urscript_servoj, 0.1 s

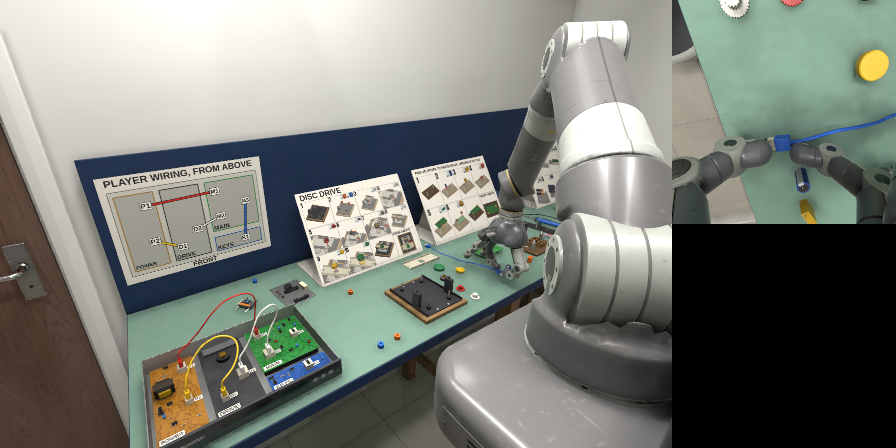R joints 51 49 5 92 -16 43 -44, 471 -440 850, 3 -1 -100, 98 -20 3, 15, tips 0 -23 158, 30 115 165, 0 15 159, -30 110 167. Torso joints 802. Base. Camera -64 403 1380, 82 -44 -37, -49 -87 -5
servoj([0.8897, 0.8603, 0.0850, 1.6133, -0.2728, 0.7464, -0.7638])
rq_move(229)
set_thumb([0.000, -0.023, 0.158])
set_index([0.030, 0.115, 0.165])
set_middle([0.000, 0.015, 0.159])
set_ring([-0.030, 0.110, 0.167])
set_torso([0.802])
set_base([0.000, 0.000, 0.0000])

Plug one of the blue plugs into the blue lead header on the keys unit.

servoj([0.8804, 0.8503, 0.0799, 1.6092, -0.2806, 0.7701, -0.7637])
rq_move(254)
set_thumb([0.000, -0.020, 0.157])
set_middle([0.000, 0.011, 0.158])
